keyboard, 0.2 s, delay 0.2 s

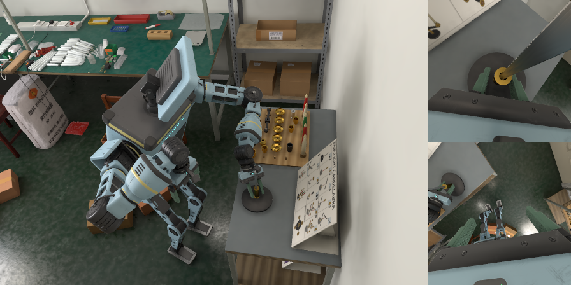R -226 1031 734, 0 100 0, -58 0 -82, 110. L 34 1389 926, 23 78 -58, -94 2 -34, 41. Base. Camera 1445, -9 73 67, 99 12 0

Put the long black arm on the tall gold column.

L> a10 r18 w26 k2 q9 j8
